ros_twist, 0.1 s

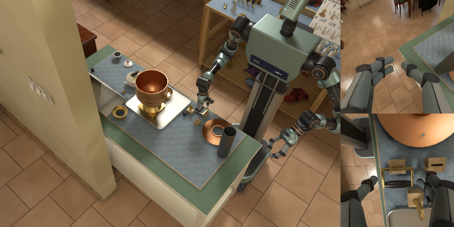R 282 -260 54, 0 14 -99, 100 -1 -1, 85, tips 0 -51 145, 12 50 146, -12 50 147. L 510 265 377, 72 -26 -65, -52 -82 -24, 15, tips 0 17 146, 12 -16 147, -12 -15 147. Base. Camera 1432 341 1664, -48 -37 -80, -64 77 4

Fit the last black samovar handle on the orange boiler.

right_twist: {linear: {x: 0.000, y: 0.000, z: 0.000}, angular: {x: 0.00, y: 0.00, z: 0.00}}
right_gripper: {position: 0.085}
right_thumb: {thumb_x: 0.000, thumb_y: 0.000, thumb_z: 0.000}
right_index: {index_x: 0.000, index_y: 0.000, index_z: 0.000}
right_middle: {middle_x: 0.000, middle_y: 0.000, middle_z: 0.000}
left_twist: {linear: {x: 0.000, y: 0.000, z: 0.000}, angular: {x: 0.00, y: 0.00, z: 0.00}}
left_gripper: {position: 0.015}
left_thumb: {thumb_x: 0.000, thumb_y: 0.000, thumb_z: 0.000}
left_index: {index_x: 0.000, index_y: 0.000, index_z: 0.000}
left_middle: {middle_x: 0.000, middle_y: 0.000, middle_z: 0.000}
cmd_vel: {linear: {x: 0.000, y: 0.000}, angular: {z: 0.00}}
